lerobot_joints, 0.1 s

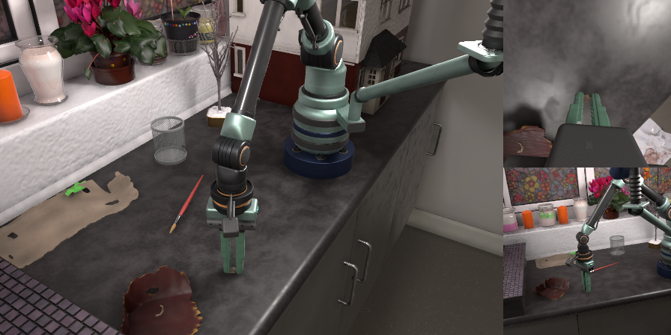R joints -50 42 100 37 157, 281 333 12, 1 1 -100, -95 30 0, 11. Camera 380 912 584, -19 -83 -53, -98 22 0
{"j1.pos": -49.8, "j2.pos": 42.2, "j3.pos": 100.4, "j4.pos": 36.9, "j5.pos": 157.4, "grip.pos": 13}

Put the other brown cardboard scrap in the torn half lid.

{"j1.pos": -49.7, "j2.pos": 41.1, "j3.pos": 100.5, "j4.pos": 37.8, "j5.pos": 156.3, "grip.pos": 12}
